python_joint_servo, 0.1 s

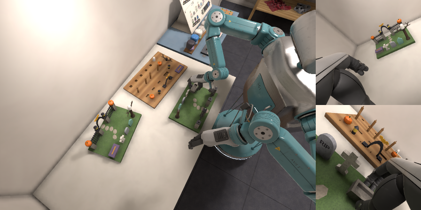R joints 114 29 -121 127 56 -91 139, 464 -165 38, 0 0 -100, 81 -59 0, 28, tips 15 24 125, 21 66 126, 4 67 125. L joints 136 54 -95 106 86 -83 51, 548 256 323, 0 0 -100, -100 0 0, 96, tips 15 12 123, 21 -106 124, 4 -106 125. Torso joints 204. Base. Camera 729 392 941, -2 -45 -89, -100 9 -2
right.servo_j([1.983, 0.512, -2.109, 2.219, 0.970, -1.591, 2.429])
right.gripper.move(0.028)
right.move_thumb(0.015, 0.024, 0.125)
right.move_index(0.021, 0.066, 0.126)
right.move_middle(0.004, 0.067, 0.125)
left.servo_j([2.382, 0.951, -1.658, 1.842, 1.501, -1.450, 0.897])
left.gripper.move(0.096)
left.move_thumb(0.015, 0.012, 0.123)
left.move_index(0.021, -0.106, 0.124)
left.move_middle(0.004, -0.106, 0.125)
torso.move(0.204)
base.move(0.000, 0.000, 0.000)

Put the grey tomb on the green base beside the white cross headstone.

right.servo_j([1.987, 0.514, -2.106, 2.221, 0.975, -1.593, 2.426])
right.gripper.move(0.031)
right.move_thumb(0.015, 0.023, 0.125)
right.move_index(0.021, 0.068, 0.126)
right.move_middle(0.004, 0.070, 0.125)
